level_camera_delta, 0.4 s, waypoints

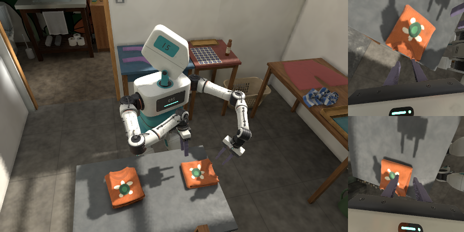R 130 1137 899, 14 96 -23, -29 26 92, 51. L 355 1174 871, -31 95 2, -74 -25 62, 40. Base. Camera 2069, 4 68 73, 100 -6 0

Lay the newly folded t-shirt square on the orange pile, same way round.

R500500500 L514499466497536499506 B500500500
